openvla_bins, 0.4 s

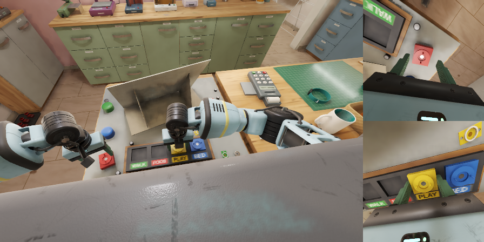R -15 112 597, -1 59 81, 99 -12 10, 63. L -316 139 533, 1 58 82, -90 36 -25, 69. Base. Head -9 54. Camera 598, 0 -59 -81

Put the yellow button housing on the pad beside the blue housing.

128 127 127 128 128 128 180 128 128 127 128 128 128 159 128 128 128 128 128
